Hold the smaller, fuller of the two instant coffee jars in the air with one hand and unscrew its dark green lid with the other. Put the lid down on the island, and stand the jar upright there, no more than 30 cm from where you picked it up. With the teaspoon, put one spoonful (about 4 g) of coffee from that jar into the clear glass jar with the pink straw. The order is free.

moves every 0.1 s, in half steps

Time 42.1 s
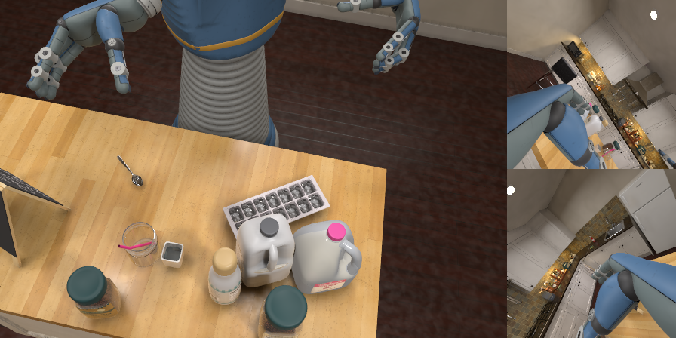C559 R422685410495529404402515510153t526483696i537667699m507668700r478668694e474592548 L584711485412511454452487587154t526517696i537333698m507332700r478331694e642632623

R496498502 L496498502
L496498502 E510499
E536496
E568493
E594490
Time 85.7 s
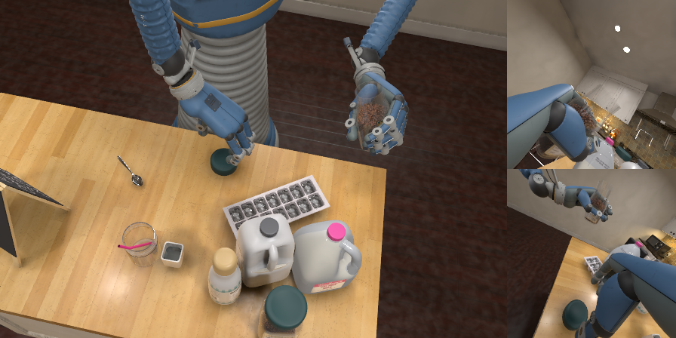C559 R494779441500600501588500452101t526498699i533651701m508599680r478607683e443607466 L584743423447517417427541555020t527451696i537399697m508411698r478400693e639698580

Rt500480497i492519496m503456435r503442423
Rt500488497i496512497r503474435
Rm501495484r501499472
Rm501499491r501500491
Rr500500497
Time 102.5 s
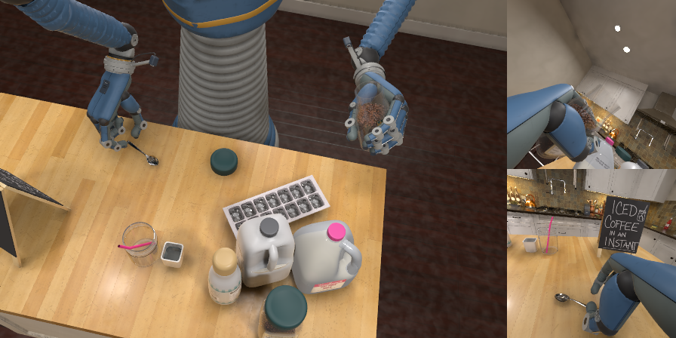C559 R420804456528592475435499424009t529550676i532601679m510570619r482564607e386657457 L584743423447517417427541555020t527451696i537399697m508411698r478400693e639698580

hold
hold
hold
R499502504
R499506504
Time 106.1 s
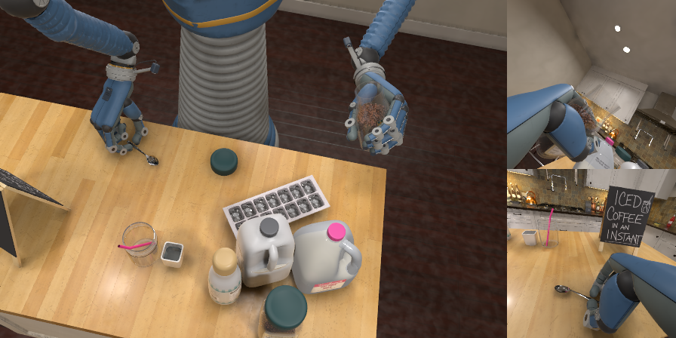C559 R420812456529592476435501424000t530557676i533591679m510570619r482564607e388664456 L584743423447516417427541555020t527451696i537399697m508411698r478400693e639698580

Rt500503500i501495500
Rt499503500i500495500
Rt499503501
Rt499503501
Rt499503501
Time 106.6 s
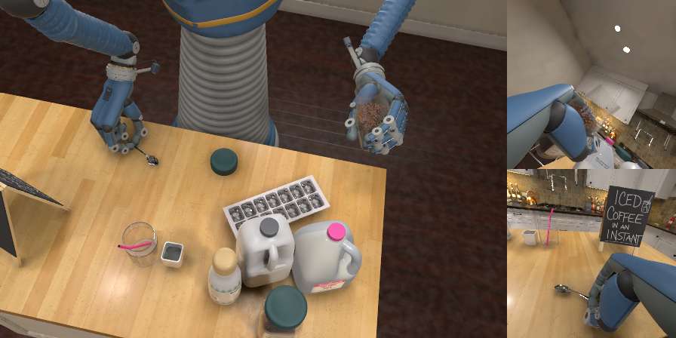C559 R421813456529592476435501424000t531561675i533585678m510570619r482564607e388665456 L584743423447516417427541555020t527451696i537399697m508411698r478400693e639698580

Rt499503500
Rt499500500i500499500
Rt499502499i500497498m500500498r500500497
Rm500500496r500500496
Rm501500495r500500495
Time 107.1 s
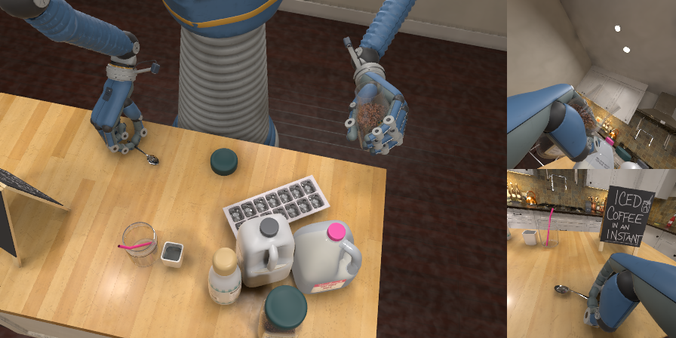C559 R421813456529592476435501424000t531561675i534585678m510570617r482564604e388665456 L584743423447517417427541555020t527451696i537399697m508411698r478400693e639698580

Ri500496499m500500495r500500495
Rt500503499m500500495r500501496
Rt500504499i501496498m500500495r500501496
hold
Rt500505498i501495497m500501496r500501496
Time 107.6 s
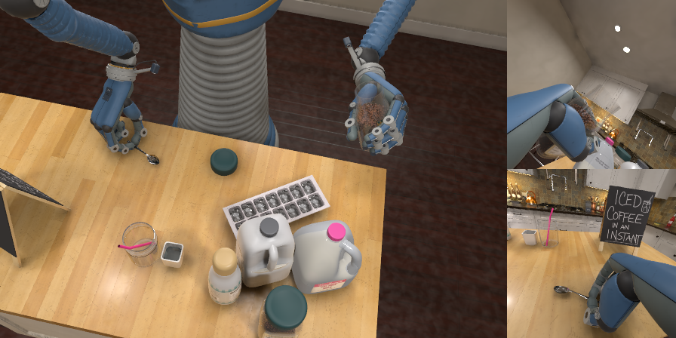C559 R420813456529593476435501424000t531561675i534584678m511570609r482565597e388665456 L584743423447516417427541555020t527451696i537399697m508411698r478400693e639698580

R500496502
Rt500506498i501494497m500501496r500501497
R499494504m500501496r500502497
R501484504t500505498i501496498m500501496r500501497
R501468504t499502499i500498499m500500498r500501498
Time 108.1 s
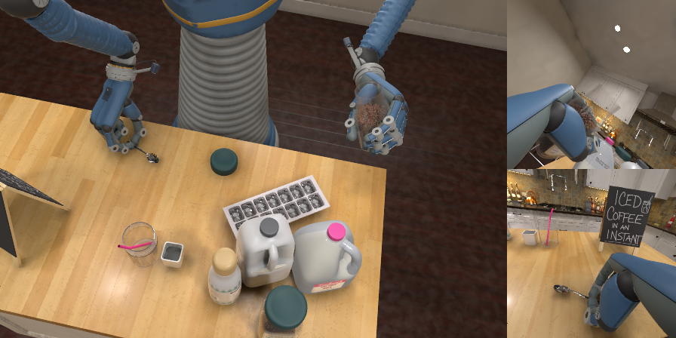C559 R420812456529593476435501424000t530561675i534584678m511572603r481568592e388664456 L584743423447517417427541555020t527451696i537399697m508411698r478400693e639698580

R501446504m500499500
R501432504m500499501r500500501
R501434504m500500502
R502450502m500500503r500499503
R500470502m500500503r500499503
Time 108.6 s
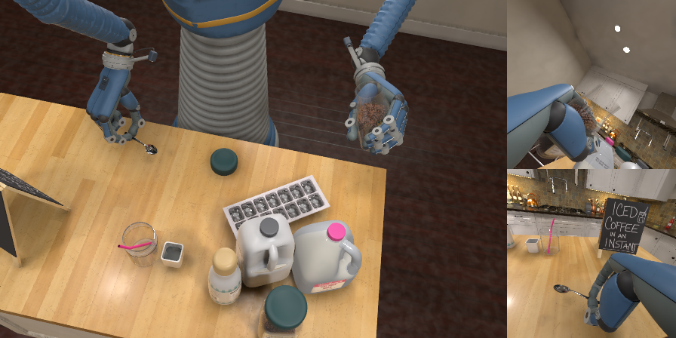C559 R421800456529593476435501424000t530561675i534584678m511571605r481567593e386651458 L584743423447516417427541555020t527451696i537399697m508411698r478400693e639698580

Rm500499503r500499503
Rm500500503
R499498504m500500501
Rm500501499r500501499
Rm500500498r500501498
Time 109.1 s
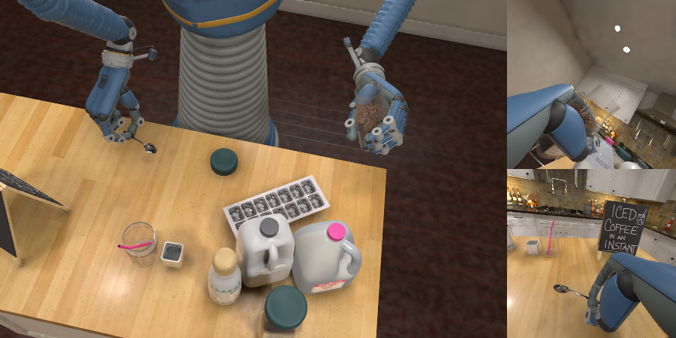C559 R420799456529593476435501424000t530561675i534584678m511571608r482567596e386650458 L584743423447517417427541555020t527451696i537399697m508411698r478400693e639698580

Rm500500498
R501496504m500500498
Rr500500499
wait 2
R512490498498498502500 L499494504501498496500
R526480492498492502500 L499494504500494490500
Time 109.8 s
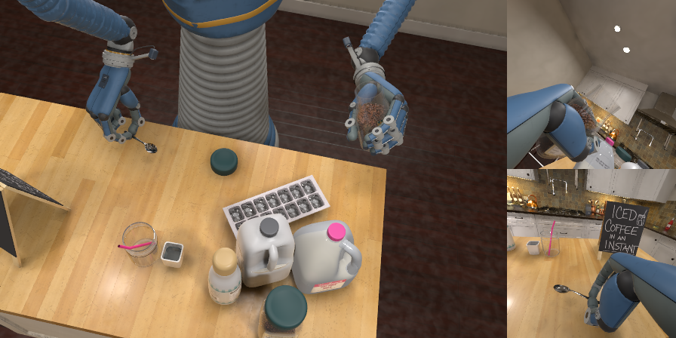C559 R421798456529592475436500423000t530561675i534584678m511571605r482567593e386650458 L584743423448517416427542554020t527451696i537399697m508411698r478400693e639698580

R548466481495486503500 L499494504499488484500
R565452470495478505500 L500494502498484475500
R583442462493472507500 L498494500496480471500
R594434458493470507500 L498494500495478467500
R598432459491470507500 L498496500495476465500
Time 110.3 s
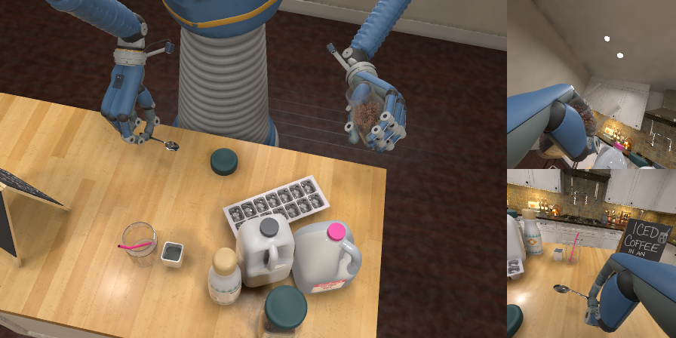C559 R438787448529593477451494413000t530561675i534584678m511571605r482567593e399639456 L585743422465522409430558542020t527451696i537399697m508411698r478400693e637699577

R598430459491468507500 L496496499494476463500
R598432459491468507500 L494496499493476465500
R596432456491468507500 L496494499493476465500e461526464
R598430457491468505500 L496494499493476465500
R598430457491468505500e556420529 L496496497495476465500
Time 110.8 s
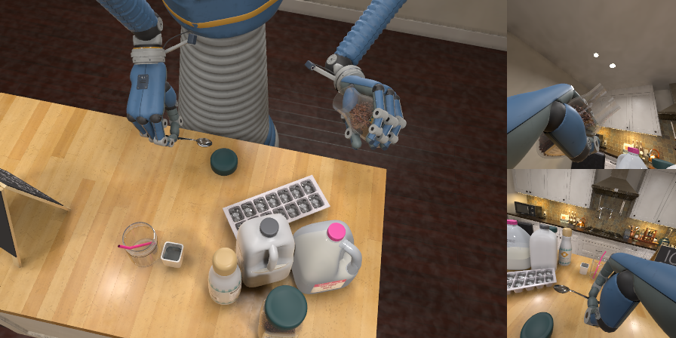C559 R460772437530593479475486404000t530561675i534584678m511571605r482567593e415620459 L585743421489523403443578525020t527451696i537399697m508411698r478400693e630703571

R598428457491468507500e553424535 L496498497495476465500
R596430456491468507500m500500501r500500501e553428537 L496498497495476465500
R598430457491468507500m500500502r500499502e551432538 L496498497493474465500
R598428459489468504500m500500503r500499503e549438538 L496496497493476465500
R598428459489468504500m500499503e545444537 L496498497495476467500
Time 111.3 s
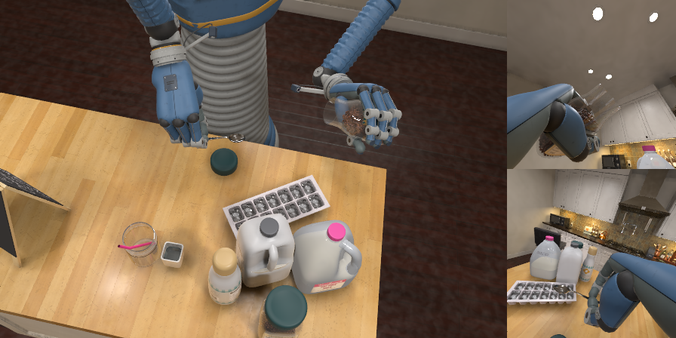C559 R482758426529594481501480402000t530561675i534584678m511571607r482566596e426603468 L586743420514516402463592510020t527451696i537399697m508411698r478400693e621708564

R596428458491468505500m500499503r500500502e541450537 L499500496495476467500
R598428457491468507500r500500502e535456534 L499500496495474467500
R598428459491470507500m500500502 L499500496495474467500
R601434465491472505500 L496500497497478469500
R603438476491474503500 L498498500498482475500
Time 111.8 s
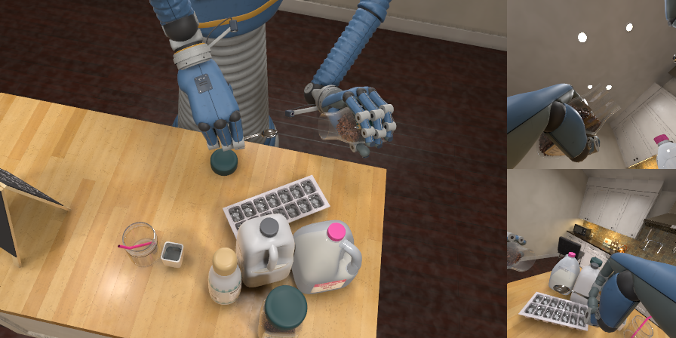C559 R505743417528594483526476406000t530561675i534584678m511570610r482566598e435591478 L587744418535504407488599500020t527451696i537399697m508411698r478400693e609713557

R601448492492480501500 L500496500501486484500
R594458505494486501500 L500496502501492492500
R575474514 L500496502505496497500
R554482515496496499500
R527492510
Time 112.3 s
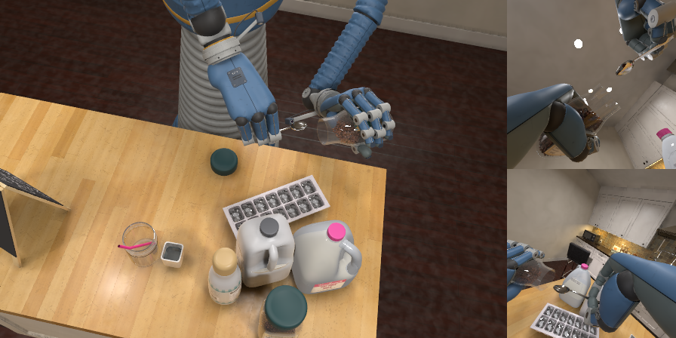C559 R522737417528594483534473410000t530561675i534584678m511570610r482566598e447586484 L588744418541501409494600499020t527451696i537399697m508411698r478400693e605714555

hold
hold
Rt500502499 L499494504
R501496504500500498500m500501498r500500498
Rm500501497r500500497
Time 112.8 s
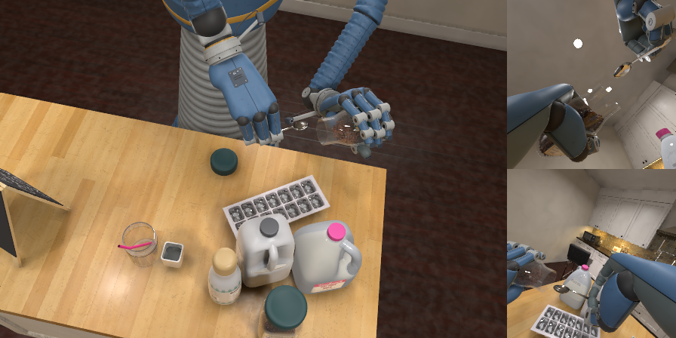C559 R523737417529594482534473410000t530561675i534584678m511570609r482567597e447587484 L587744418540502409494600499020t527451696i537399697m508411698r478400693e606714555

Rm500501496r500501497 L501494504500500502500
Rr500501498
R501496506
L499494504
hold
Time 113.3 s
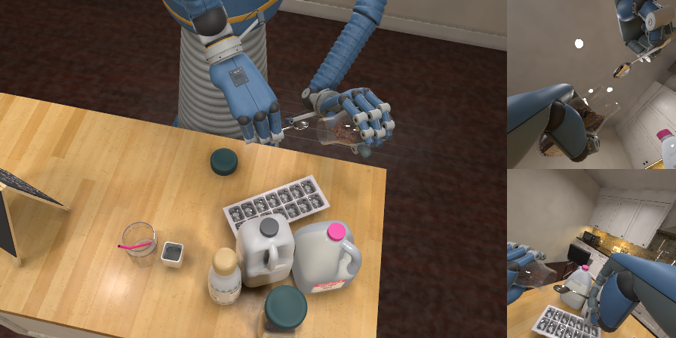C559 R523737417529594482534473410000t530561675i534584678m511571606r482567594e448587484 L587744418540501408493600498020t527451696i537399697m508411698r478400693e605714555

hold
hold
hold
hold
R502496500500504502500
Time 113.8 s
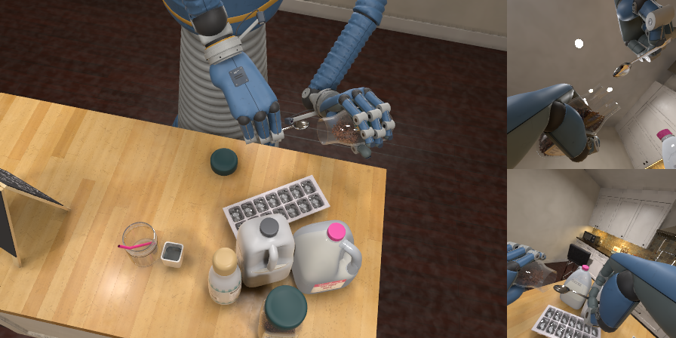C559 R523737417529594482534473410000t530561675i534584678m511571606r482567594e448587484 L587744418540501409493600498020t527451696i537399697m508411698r478400693e605714555

R505498497498508502500
R513502494495512503500
R523504496495514505500m500500499r500500499
R538504502495510507500
R547504511495506507500m499500500r500499500
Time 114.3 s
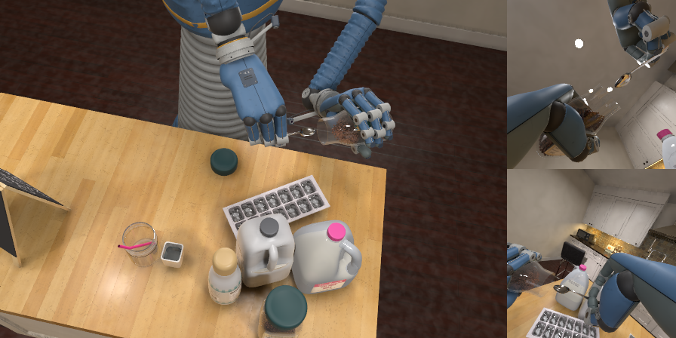C559 R527738415525594478527472408000t530561675i534584678m511571605r482567594e460587488 L587744418540501409493600498020t527451696i537399697m508411698r478400693e605714555

R554504519494502509500m500500502r500499502
R555502521496500510500m500499503
R557502521497500508500m500499503r500500503
R555504521497500508500i500499500m500500503
R552504518
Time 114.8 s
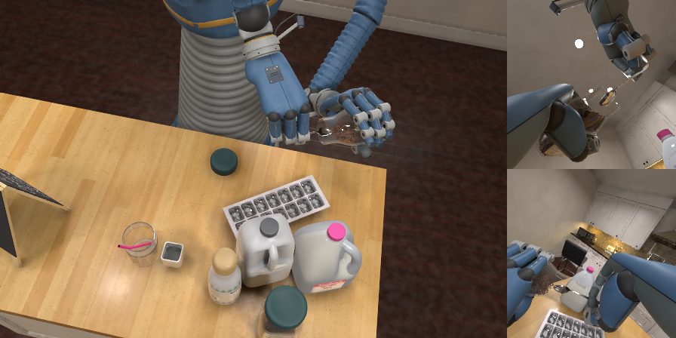C559 R539740418518595476528472408000t530561675i534584678m511570609r482567597e479588497 L587744418540501409493600498020t527451696i537399697m508411698r478400693e605714555

R548504518497500504500r500499501
R542504517t500502500i500498499
R540506518
R538506516m500500501r500500501
R536506514
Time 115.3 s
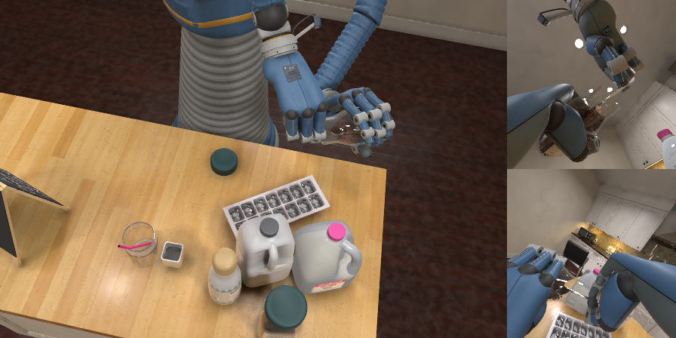C559 R549742421517595475528471408000t530562676i534585679m511570610r482566598e490591504 L587744418540501409493600498020t527451696i537399697m508411698r478400693e605714555

R528508513501498492500t500503499i500497499
R521510509505498483500
R505512505507500471500i501496498
R490514498510500463500
R480510497512500461500
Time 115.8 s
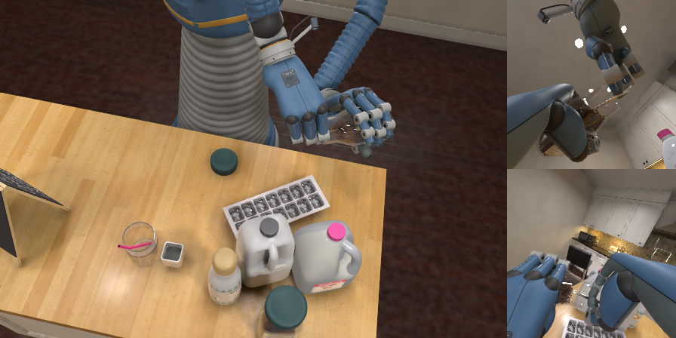C559 R553745422533592479523471407000t530562676i534585679m511570611r482566599e483595492 L588744418540501409493600498020t527451696i537399697m508411698r478400693e605714555

R473504494512498463500t500503499m500500499r500500499
R467498493508498473500t500504499i500495498m500500498r500501498
R460494494505500483500i501494497m500500497r500501497
R457494493503500492500t500505498r500501497
R455492491t501506498m500500498
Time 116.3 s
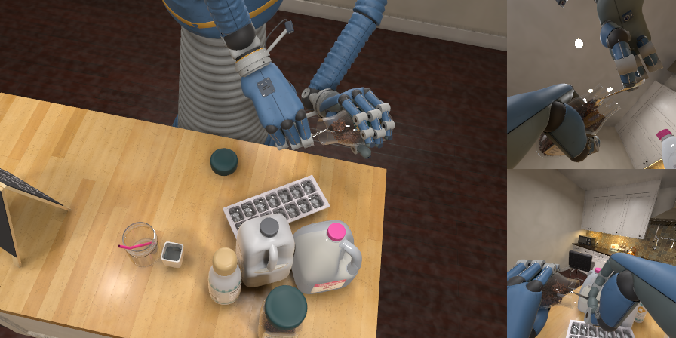C559 R545745420547587483519471406000t530562676i534584679m511571608r481567595e462600476 L587744418540501409493600498020t527451696i537399697m508411698r478400693e605714555

R453494491m500500498
R449494488t501505498r500500499
R445494487500500502500t500503499i500496498m499500501r500500501
R445494487
R445492487i501496498m500500503r500499503
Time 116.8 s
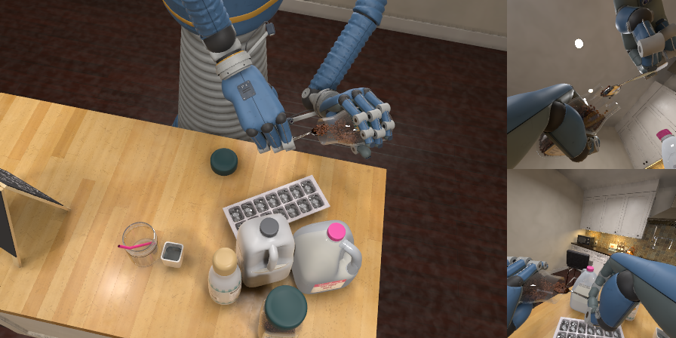C559 R533744417546587483520472406000t529562676i534584679m511570607r481567596e450599473 L587744418540501408493600498020t527451696i537399697m508411698r478400693e605714555

R449494488500500502500
R459494492m500500503r500499502
R470496495
R484494499
hold
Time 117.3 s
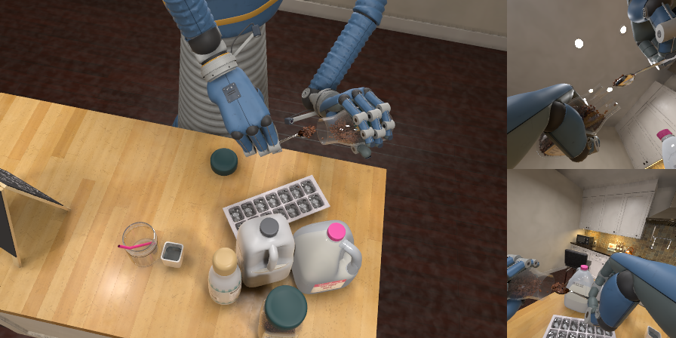C559 R526744415546587483520472406000t530562676i534584679m511570610r482566598e442599472 L587744418540501409493600498020t527451696i537399697m508411698r478400693e605714555

hold
hold
Rm500500498r500501498
Rm500500496r500501497
R497498504m500501496r500501497
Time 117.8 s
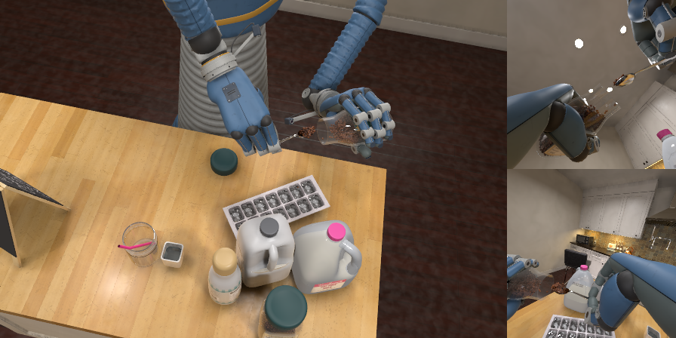C559 R526744415545588483520472406000t530562676i534584679m511570608r481567596e442599472 L587744418540501409493600498020t527451696i537399697m508411698r478400693e605714555

R498498502m500501497r500501498
Rr500501498
Rm500500499
hold
Rm500500499
hold
R497496504 L499496504502500502500
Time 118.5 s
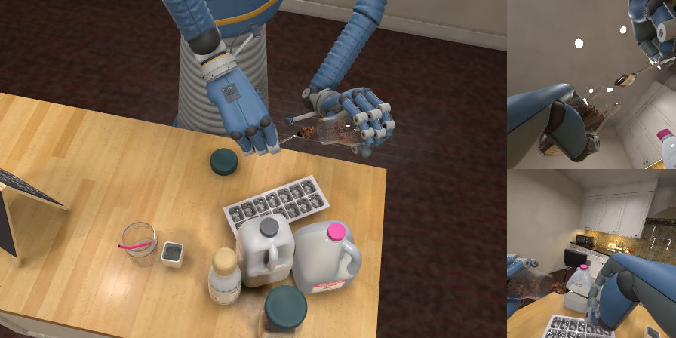C559 R525744414545588483520472406000t530562676i534584679m511571605r481568593e442599472 L587744418540501409493600498020t527451696i537399697m508411698r478400693e605714555

R493498503500502498500 L499498504501500504500
R486500500501504496500 L499504504498500512500
R478504499501504494500 L499508504497500518500
R466508495501506494500 L499514504496500526500
R453512491501510492500 L499518506493500531500
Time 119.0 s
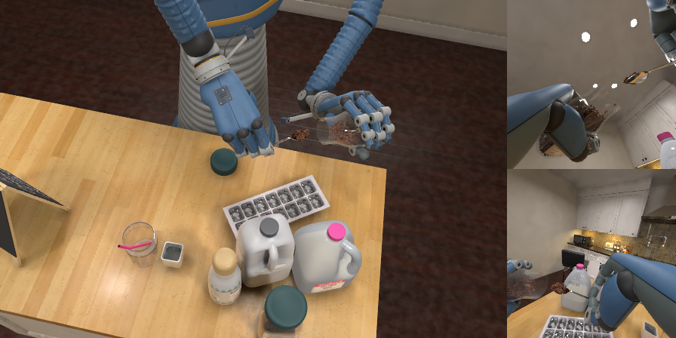C559 R521745413548586482516472405000t530562676i534584679m511571605r481568593e438601470 L587747418540503408481598495020t527451696i537399697m508411698r478400693e603717555

R439518486501514492500 L497522508494504538500
R428522485501518494500 L496520510496506540500e483532507
R418526481501522496500 L496516512500512540500
R410528480500526498500 L496512514504516539500
R404530477500528498500m500500501 L495508517506520537500
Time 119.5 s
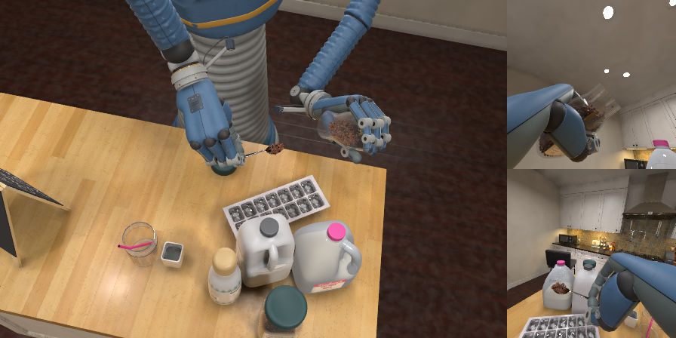C559 R503751408548584475499472404000t530562676i534584679m511571605r481568593e429607465 L586753419530512405451587496020t527451696i537399697m508411698r478400693e603722558

R402532477500530500500r500499501 L495506517507522535500
R400534476500530500500m500499502r500499502 L493506517507524535500
R400534476500530502500m500499503r500499503 L494506515507526535500
R401532474500530502500m500499503 L493506517509526536500
R401530474500532502500m500500503r500499502 L493506517509526536500
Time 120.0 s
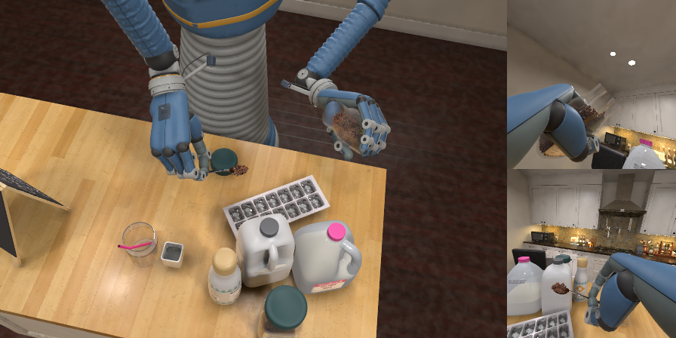C559 R480759401541584465477472407000t530562676i534584679m511570608r481567596e422613462 L583756422506522403429569511020t527451696i537399697m508411698r478400693e615720565

R400532476500532502500r500499502 L495506517509526536500
R401530474500530502500m500500502 L496508515509526536500
R401532474500530502500 L496508515509526536500
R401532474500530502500 L494508515509526536500e534496532
R400532476500530502500 L494508515509524536500e533494534
